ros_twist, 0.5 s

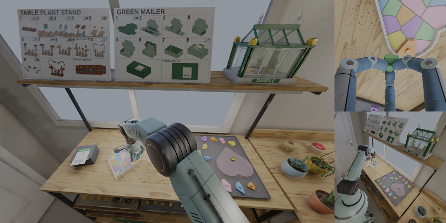R 456 437 81, 0 -1 -100, 100 2 0, 9, tips 0 -14 131, 11 6 132, -11 5 132. Base. Camera 57 216 722, 81 5 -58, 6 -100 0

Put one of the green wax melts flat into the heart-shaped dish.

twist: {linear: {x: -0.085, y: 0.153, z: -0.061}, angular: {x: -0.01, y: 0.00, z: -0.76}}
gripper: {position: 0.000}
thumb: {thumb_x: 0.000, thumb_y: 0.000, thumb_z: 0.000}
index: {index_x: 0.000, index_y: 0.000, index_z: 0.000}
middle: {middle_x: 0.000, middle_y: 0.000, middle_z: 0.000}
cmd_vel: {linear: {x: 0.000, y: 0.000}, angular: {z: 0.000}}
